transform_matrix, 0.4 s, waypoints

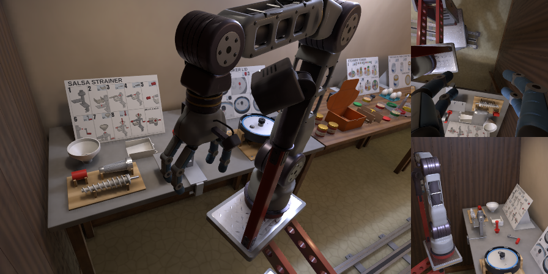R 272 385 397, -1 0 -100, 6 100 0, 90, tips 18 -55 147, 18 51 147, -18 51 147, -18 -51 147. Base. Camera 13 639 734, 57 -59 -57, -67 -74 10
matrix: -0.998 0.055 -0.006 0.272 0.055 0.998 0.003 0.385 0.007 0.002 -1.000 0.397; gripper: 0.090; thumb: 0.018 -0.055 0.147; index: 0.018 0.051 0.147; middle: -0.018 0.051 0.147; ring: -0.018 -0.051 0.147
base: 0.000 0.000 0.000

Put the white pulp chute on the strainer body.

matrix: -0.996 0.095 0.004 0.359 0.095 0.996 0.005 0.352 -0.004 0.005 -1.000 0.351; gripper: 0.063; thumb: 0.018 -0.043 0.147; index: 0.018 0.033 0.147; middle: -0.018 0.033 0.147; ring: -0.018 -0.033 0.147
